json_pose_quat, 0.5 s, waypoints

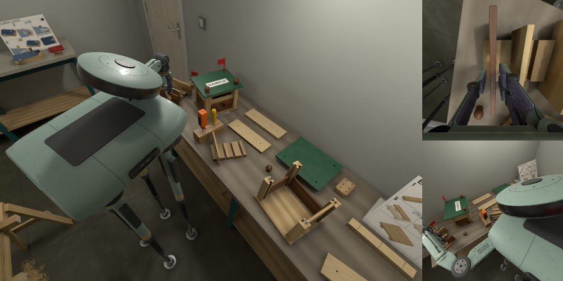R 637 384 96, 0 0 -100, 100 -3 0, 24. Base. Camera -179 -542 957, 54 36 -76, 56 -83 0
{"arm": {"position": [0.637, 0.384, 0.096], "rotation": [0.001, -0.718, -0.696, 0.000], "gripper": 0.024}, "base": [0.000, 0.000, 0.000]}

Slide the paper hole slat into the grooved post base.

{"arm": {"position": [0.637, 0.384, 0.097], "rotation": [0.001, -0.715, -0.699, 0.000], "gripper": 0.007}}
